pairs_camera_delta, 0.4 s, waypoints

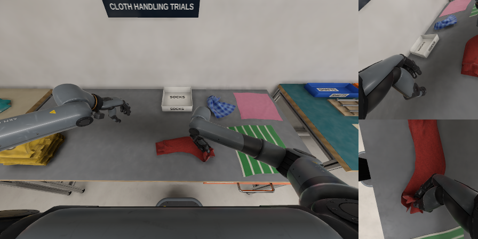R 145 168 641, 55 82 16, -45 13 88, 0, tips 15 38 124, 24 52 125, 6 54 125, -13 48 121. L -274 -16 578, 0 61 79, -46 71 -54, 36, tips 17 -21 123, 26 -73 125, 6 -73 125, -15 -73 121. Base. Head 0 52. Camera 1455, 0 -62 -79

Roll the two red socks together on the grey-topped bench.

R: position x=-1 y=-1 z=+2 rotation rx=-1.0 ry=+0.7 rz=-0.5 thumb thumb_x=+8 thumb_y=+39 thumb_z=-20 index index_x=-2 index_y=-21 index_z=-11 middle middle_x=+0 middle_y=-12 middle_z=-6 ring ring_x=+0 ring_y=+0 ring_z=+0 | L: position x=-1 y=+0 z=-1 rotation rx=+0.0 ry=-0.3 rz=-0.4 grip=+1 thumb thumb_x=+0 thumb_y=+0 thumb_z=+0 index index_x=+0 index_y=+0 index_z=+0 middle middle_x=+0 middle_y=+0 middle_z=+0 ring ring_x=+0 ring_y=+0 ring_z=+0 | base forward=+0 left=+0 turn_left=+0.0 | head pan=+0.1 tilt=+0.0
